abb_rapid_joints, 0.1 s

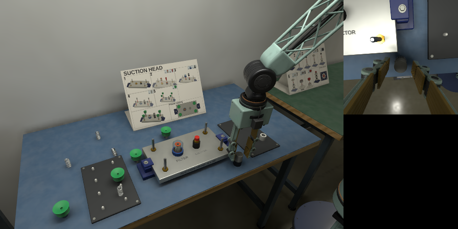R joints 31 29 114 0 38 -107, 604 -346 66, 0 0 -100, -97 25 0, 58. Torso joints 24. Base. Camera 1161 93 707, -39 -72 -57, -88 47 1
MoveAbsJ [31.1,28.6,114.1,0.0,37.6,-106.9], vmax, fine, tool0;
g_MoveTo 58.0;
Set_torso [23.7];
Set_base [0.0,0.0,0.0];

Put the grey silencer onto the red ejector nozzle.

MoveAbsJ [31.1,29.3,114.7,-0.1,36.1,-106.6], vmax, fine, tool0;
Set_base [0.1,0.0,0.0];
